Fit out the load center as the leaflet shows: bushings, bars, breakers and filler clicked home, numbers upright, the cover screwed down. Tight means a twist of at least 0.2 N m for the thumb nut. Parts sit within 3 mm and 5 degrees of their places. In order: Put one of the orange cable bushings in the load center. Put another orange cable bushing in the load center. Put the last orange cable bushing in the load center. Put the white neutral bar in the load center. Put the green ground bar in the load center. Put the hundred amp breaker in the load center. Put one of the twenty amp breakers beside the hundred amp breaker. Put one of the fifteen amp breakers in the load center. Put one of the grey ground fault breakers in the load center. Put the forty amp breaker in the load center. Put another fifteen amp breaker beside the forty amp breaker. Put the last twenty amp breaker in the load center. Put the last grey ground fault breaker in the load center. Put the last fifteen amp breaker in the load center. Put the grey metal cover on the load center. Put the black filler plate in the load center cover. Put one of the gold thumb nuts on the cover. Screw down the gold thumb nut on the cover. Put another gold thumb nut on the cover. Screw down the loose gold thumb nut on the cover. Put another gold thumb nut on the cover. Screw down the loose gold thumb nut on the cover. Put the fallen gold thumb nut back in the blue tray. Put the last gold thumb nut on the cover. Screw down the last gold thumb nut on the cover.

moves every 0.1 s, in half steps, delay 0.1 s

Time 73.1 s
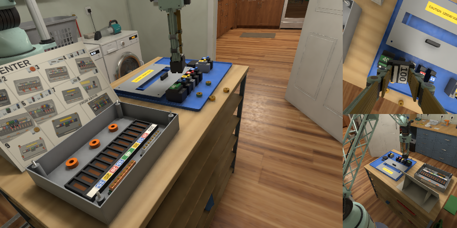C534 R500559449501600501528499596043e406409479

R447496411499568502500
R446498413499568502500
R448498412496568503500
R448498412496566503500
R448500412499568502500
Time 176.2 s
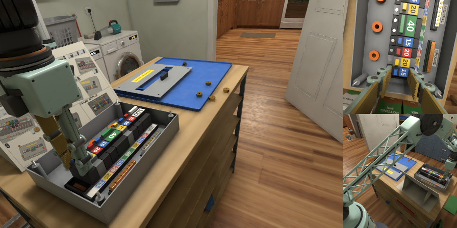C534 R435584334500600500589500454043e375430408

R500500500
hold
hold
hold
hold
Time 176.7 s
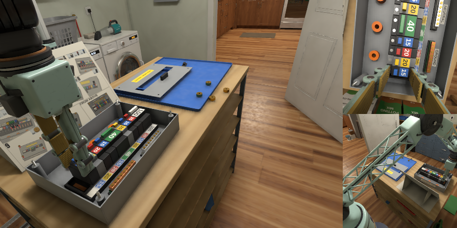C534 R435584334500600500589500454054e375430408

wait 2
R500482500
R501464503
R506440520
R513434543500500500476
R523448575
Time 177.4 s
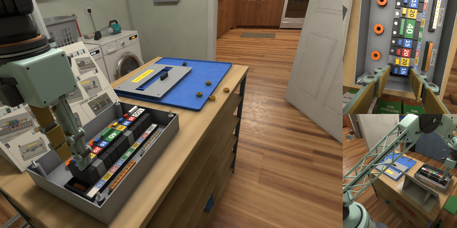C534 R436577335500600500589500454054e374425411

R531472598
R534494611
R535500615
R534500611
R536504612
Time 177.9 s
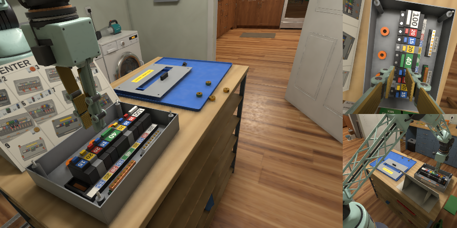C534 R443570359500600499589499454030e377413426

R534504611
R534506613
R534506613
R535504614
R535506614
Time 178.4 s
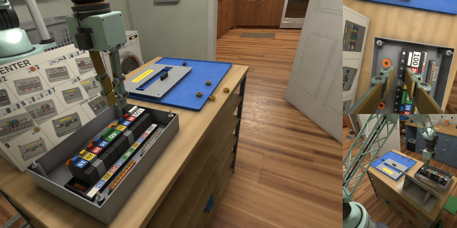C534 R452571388500600499589499454030e384406442

R536506612
R534506611
R534504613503502499500
R534504611
R534506613
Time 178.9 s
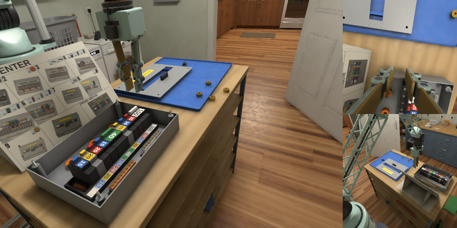C534 R461573417500600499589499454030e391403458

R534506611
R534506611
R534504611
R534506613
R535506614
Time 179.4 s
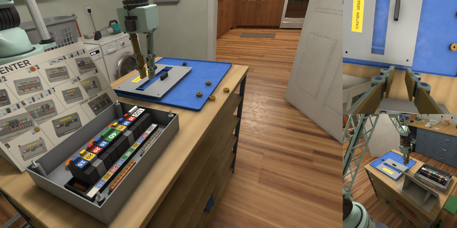C534 R470574445500600498588499453030e397401475

R534506611
R534508611
R532514607
R530520596
R526526581
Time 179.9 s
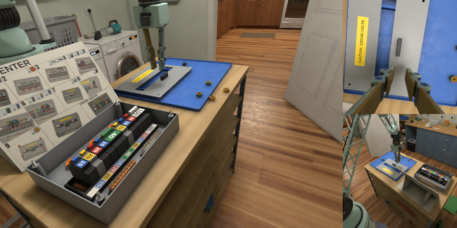C534 R479576474500600499588499453030e403403491

R518534557
R510538536
R504536515
R502526505
R500512500503500499500
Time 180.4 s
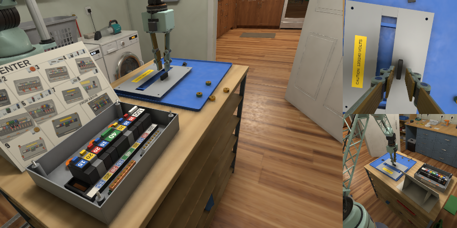C534 R484584487500600499588500453030e410408499

hold
hold
hold
R498514499
R497526496
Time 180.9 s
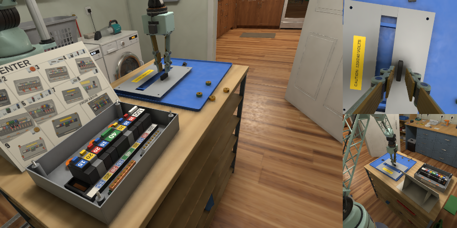C534 R484586488500600500589500454030e411409498

R497536496
R498536499
R500528500
R502520501
R500508500
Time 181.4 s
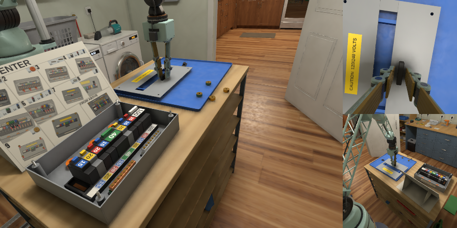C534 R483594487500600500589500453030e414414497

hold
hold
R500500500500500500470
hold
hold
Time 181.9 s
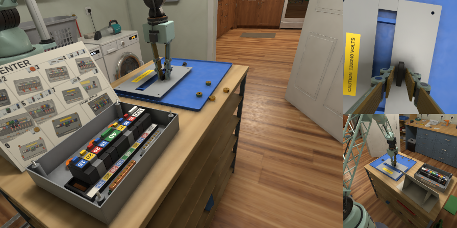C534 R483595487500600500589500453030e415414497

hold
hold
hold
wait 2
R500482500500498500500
R500460500500492500500
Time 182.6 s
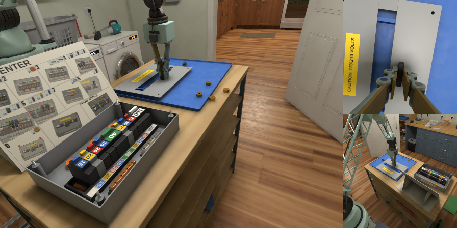C534 R483595487500600500589500454013e415415497

R498426499500478500500
R499400497501464503500
R498380495501454503500
R500374491501452503500
R497376488501452503500
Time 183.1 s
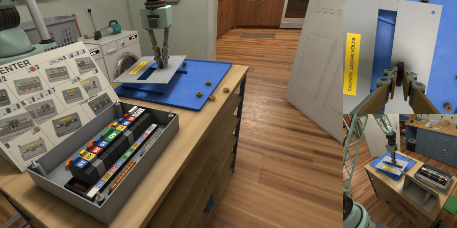C534 R483577487501600500597499477013e405403499

R495378482501452503500
R491382476501452503500
R488382468501452503500
R484388455501452503500
R479396442500452504500
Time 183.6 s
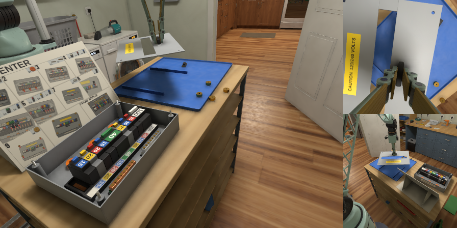C534 R481547482501600500597499522013e389389498

R473414426498452504500
R467438410498454504500
R464464397499454502500
R459482388498454504500
R459494388496454503500
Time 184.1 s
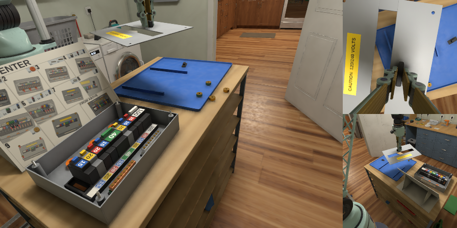C534 R473528462500600501577499563013e377381490

R459496388495452502500
R459496388495452502500
R457494388494454504500
R457496389496454505500
R458496390495454502500
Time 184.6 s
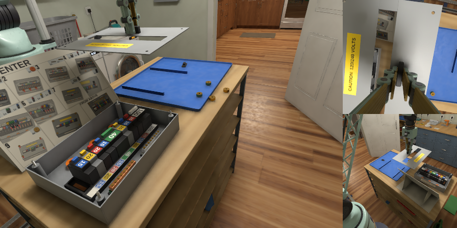C534 R463528433501600501541499591013e371381476

R459496388495452502500
R457496388493454501500
R459496388493454501500
R458498390493454501500
R458500390495452502500
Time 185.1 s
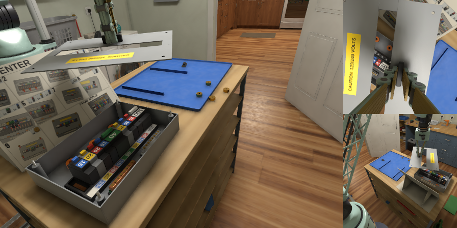C534 R452528405501600501497499600013e367383462

R458506390493454501500
R460526396493454501500
R464550406493454501500
R473576421493454501500
R480592440494454499500
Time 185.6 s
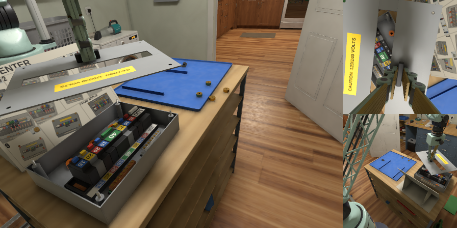C534 R442534378501600501453500588013e365390446

R484600459494454499500
R488602473494454499500
R494598484495460497500
R497588492496464498500
R499570497496472498500
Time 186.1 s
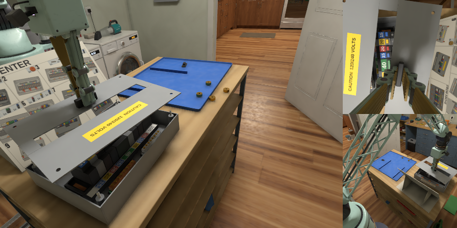C534 R438560367501600500420501560013e371402433

R500554500496478498500
R499536502497488496500
R499522502
R501508503
hold
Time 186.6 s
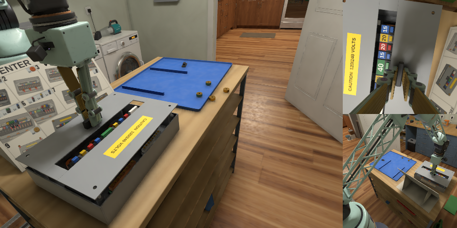C534 R437574367502600499411502545013e375409428

R500494500498500499500
R500494500
hold
hold
R500496500498500495500
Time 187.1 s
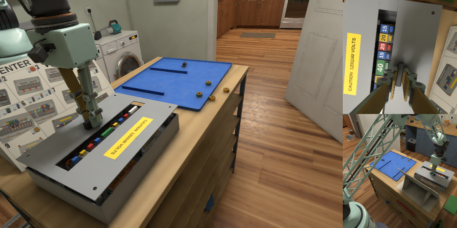C534 R438574367501600499411501546013e375409429

R500498500
R499504502
R498510504497500496500
R498514504
R499514502
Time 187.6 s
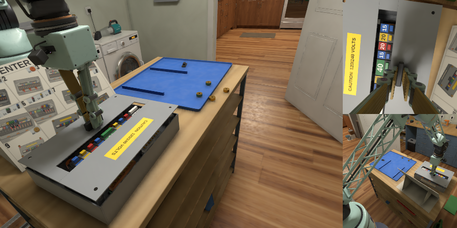C534 R438576367503600498411503546013e375409428

R500514500
R500516500
R500514500
R500512500
R500510500
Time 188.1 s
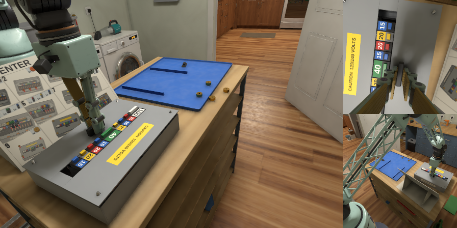C534 R437581367503600498411504546013e377412427

R500506500
hold
hold
R500500500
R500502500500500500511
R500500500
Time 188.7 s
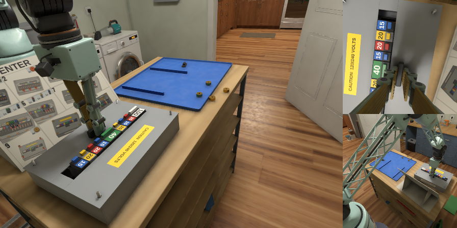C534 R437582367503600498411504546013e377412427

R500500500499500497500
hold
R500500500
hold
hold
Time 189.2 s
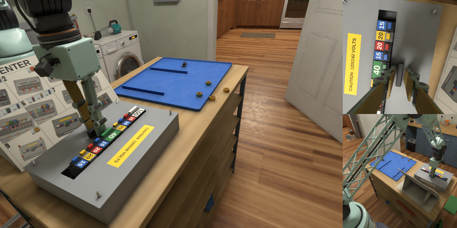C534 R437582367504600498411504546025e377412427

R500482500
R501462503
R509438519
R518434542500498500515
R532450572501492503500
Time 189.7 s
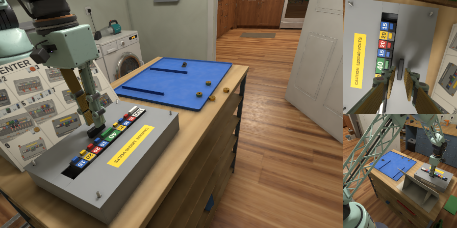C534 R439574369504600497411505546025e375408430

R539474596501486503500
R547496608501480503500
R547504612502476501500
R548506611502470501500
R549508609504464502500
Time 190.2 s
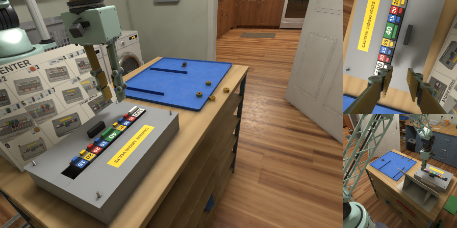C534 R449569394503600497405504531040e380401445

R548508611504462502500
R546508610504460500500
R546508610503460499500
R546508610503460499500
R548508611504460502500
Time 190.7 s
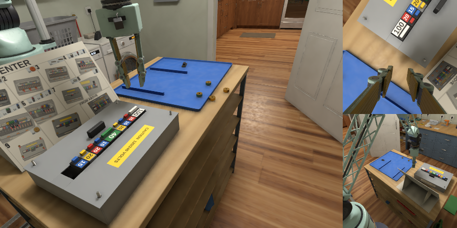C534 R462571422503600498400503497040e388400460

R547506608504460502500
R547508608504462500500
R546508610503462499500
R549508609503460499500
R549508609503460499500
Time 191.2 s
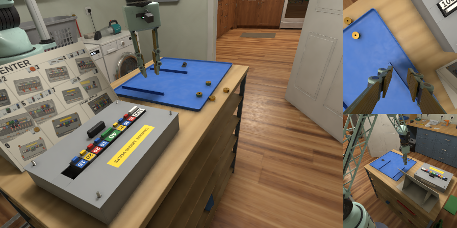C534 R474573450502600499407501463040e397401476

R547508608503462499500
R546508610503462499500
R546508610503460499500
R547508608503460499500
R547508608502460501500
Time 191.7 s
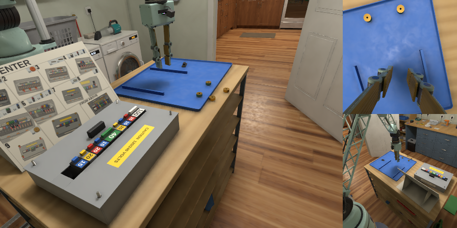C534 R486575478501600499426500432040e405404492

R549508609502460501500
R548510611503460499500
R546508610503462499500
R547508608503464499500
R547510608503466499500
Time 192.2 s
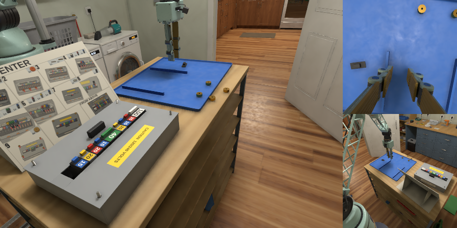C534 R498577506499600499454499411040e413410509

R547512608504472497500
R544514604502478496500
R540522594502486496500
R535528580503490499500
R525536556
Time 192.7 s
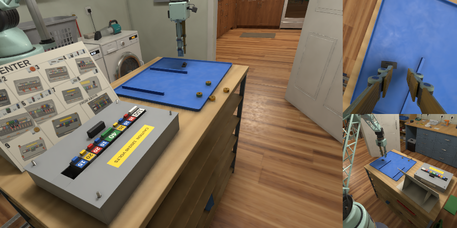C534 R509581532499600499473499404040e419419525

R517542534504498497500
R507536514
R503524504
R499514497
hold
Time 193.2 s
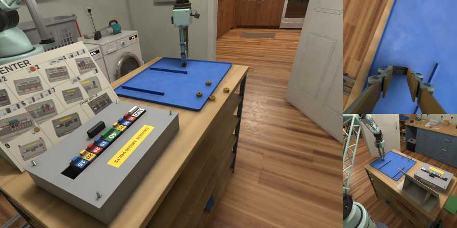C534 R513589539499600500475500403040e424427530

hold
hold
R500510500
R501522503
R501532503
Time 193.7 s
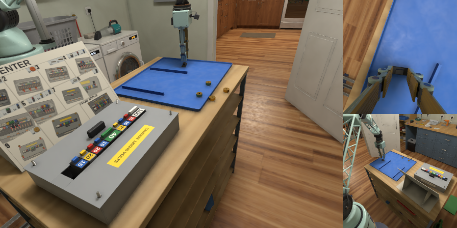C534 R512590539500600500475500403040e424427530

R499534502
R500526500
R500518500
R500508500
hold
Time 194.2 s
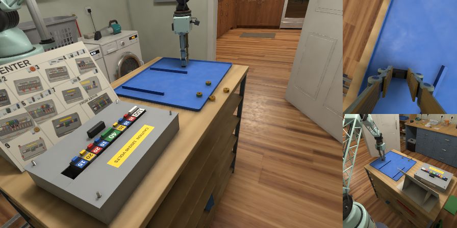C534 R513597539500600500475500403040e427432530

hold
R500500500498500499460
hold
hold
hold
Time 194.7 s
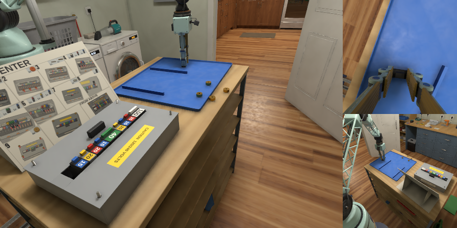C534 R513597539500600500475500403032e427431531

hold
hold
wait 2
R500482500
R499462497
R495430491
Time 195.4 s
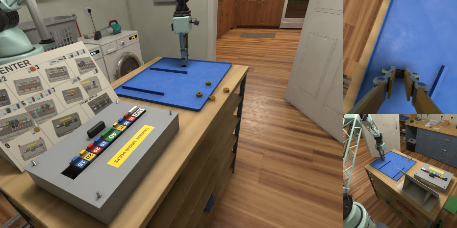C534 R513597539500600500475500403023e427431531

R493412481502504501500
R485402460501508503500
R478410439501512503500
R470432418501516503500
R463450403501518503500
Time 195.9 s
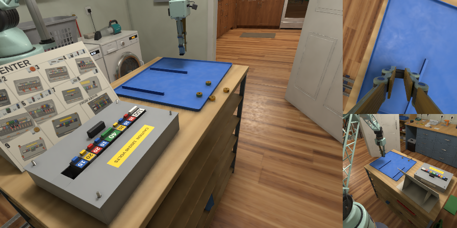C534 R510576532502600500470500404023e417416525

R460474396498522504500
R460488391498526504500
R459498388498530504500
R457500388498530504500
R459498388497530501500
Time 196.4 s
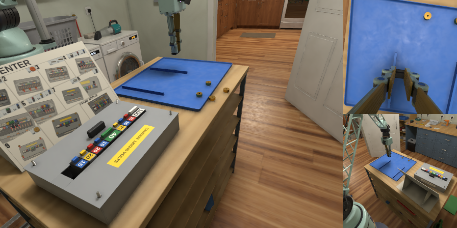C534 R500569505501600501451501413023e410407509

R458498390497530501500
R458498390496532503500
R458498390496532503500
R458498390496530503500
R458500390497530501500
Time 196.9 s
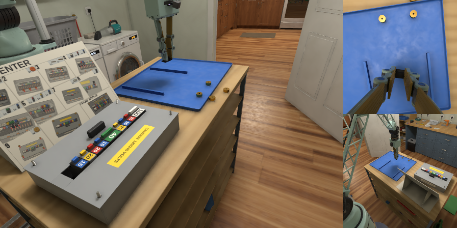C534 R489568477501600501429501430023e404403493

R458498390497530501500
R459498388497532501500
R459498388499532502500
R458498390499530502500
R458498390497530501500
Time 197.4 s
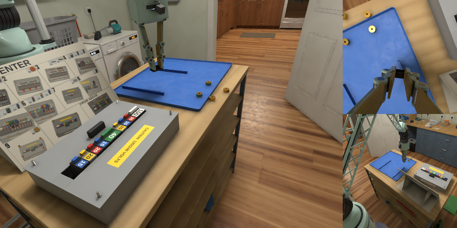C534 R478568449501600501412501452023e398401477

R458498390497530501500
R460498391496532503500
R459500388496532503500
R458500390497530501500
R458498390496530500500
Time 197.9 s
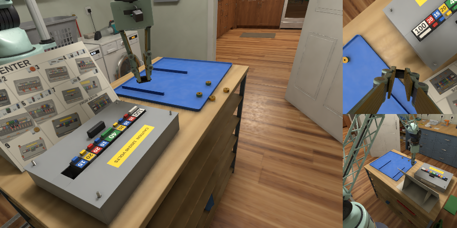C534 R467567421500600501403500478023e391402461

R460498391497530501500
R460498391497532501500
R459500388497530501500
R458498390497530501500
R461498389496530500500
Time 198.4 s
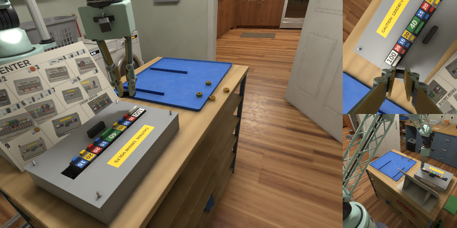C534 R457567393500600501400500505023e385405445

R460500391496532500500
R458500390497530501500
R458498390497528501500
R458498390497524501500
R460500391496520500500
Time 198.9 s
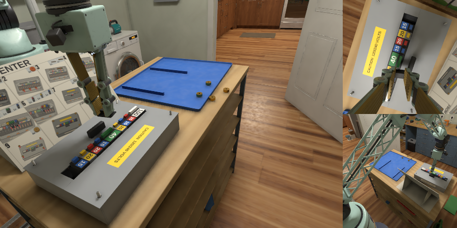C534 R446566364500600501405500531023e378411429

R460502391496516500500
R460508396497514501500
R465514404497510501500
R471522420496506500500
R480532442
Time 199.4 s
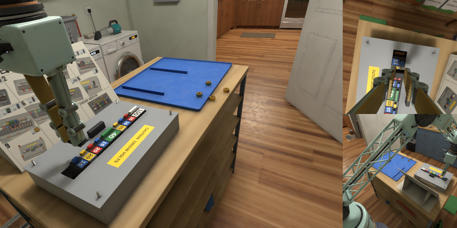C534 R436567337499600502411499545023e372421414

R488538464
R495534482
R499526497498500499500
hold
R501504503
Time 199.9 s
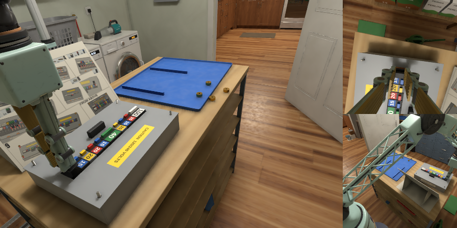C534 R432575328500600500411500546023e372427407

hold
hold
R502508501
R502516501
R502522501
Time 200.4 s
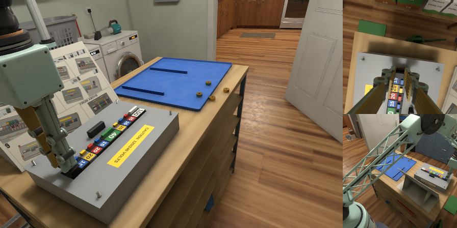C534 R432576329500600500411500546023e372427407

R502524501
R502524501
R501526498
R500522500
R500524500
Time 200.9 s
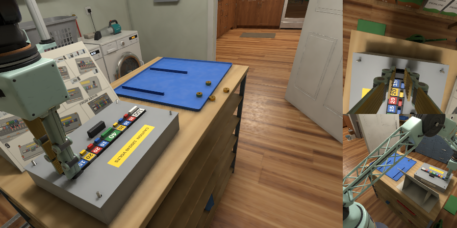C534 R433581329500600500411500546023e373430406

hold
R500526500
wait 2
R500512500
R500502500500500500512
R500500500
